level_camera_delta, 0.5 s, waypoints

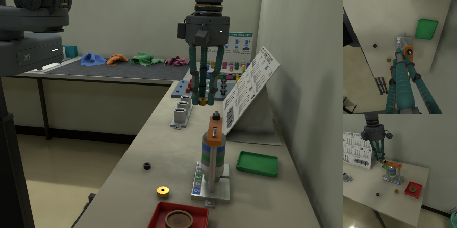R 82 223 698, -1 100 0, 87 1 49, 27. Base. Camera 429, 0 36 93, 100 -1 0

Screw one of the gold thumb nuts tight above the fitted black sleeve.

R536508489500484499491 B500500500
